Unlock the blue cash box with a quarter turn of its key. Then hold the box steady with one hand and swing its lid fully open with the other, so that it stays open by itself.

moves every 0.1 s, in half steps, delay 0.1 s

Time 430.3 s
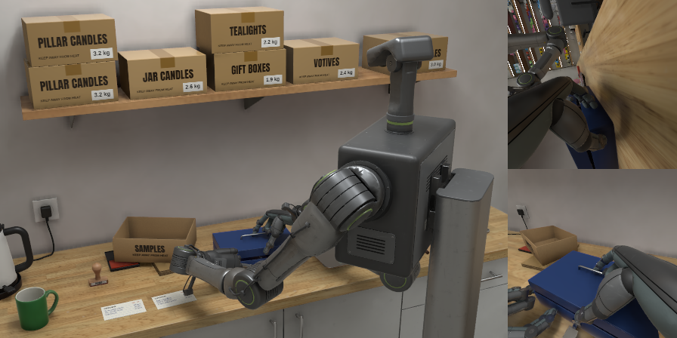C520 R504732717444582488462488592062t519501649i518607649m508554575r488551567l474550560e611732662 L480749697514549586401500516064t518487648i528413649m509399649r488452571l475452564e502705598

R491450526452498490500
R491450530450498490500
R491452534450498490500
R491454536450498490500 L504498500
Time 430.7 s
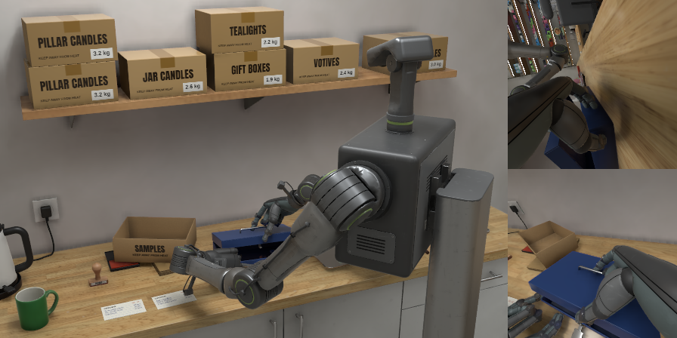C520 R503724721448579468462513592062t517501649i518607649m508554575r488551567l474550560e609727688 L480749697514549586401500516063t518487648i528414648m508399649r488450570l474452564e502705598

R489458538450498488500
R489460540448500490500
R487464542448500490500
R488468544448500490500
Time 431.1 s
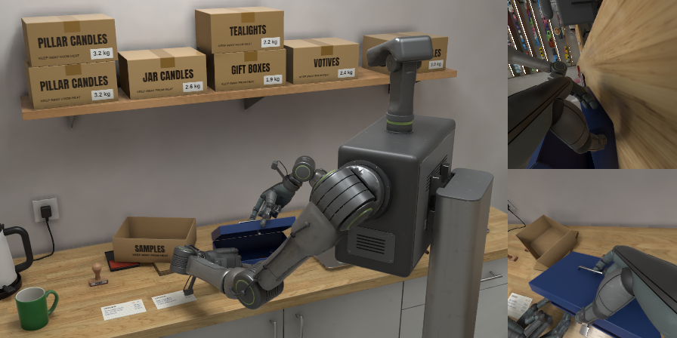C520 R502717727452571448464539585062t517501649i518607649m508554575r488551567l474550560e608716713 L480749697514549586401500516063t518487648i528414648m508399649r488450570l474452564e502705598

R488472544450500490500
R488476546450500490500
R486480547450502490500
R486482549450502490500t506533499
